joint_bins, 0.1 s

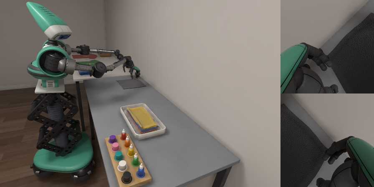R joints 77 -1 -51 43 34 -65 23, 705 5 929, -1 -1 -100, 98 22 -1, 37, tips 15 21 124, 24 73 125, 6 73 125, -10 40 66, -21 39 59. L joints 89 35 -85 60 75 -51 16, 706 215 930, 0 -1 -100, -98 21 0, 37, tips 15 -20 124, 24 -73 126, 7 -73 126, -10 -40 66, -22 -39 59. Torso joints 255. Base. Camera 114 -1340 1446, 40 81 -43, 91 -42 5

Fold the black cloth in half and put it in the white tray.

128 126 121 120 131 137 130 99 128 128 128 128 128 128 128 128 128 128 128 128 128 128 128 123 125 128 122 128 134 125 99 128 128 128 128 128 128 128 128 128 128 128 128 128 128 128 128 128 128 128
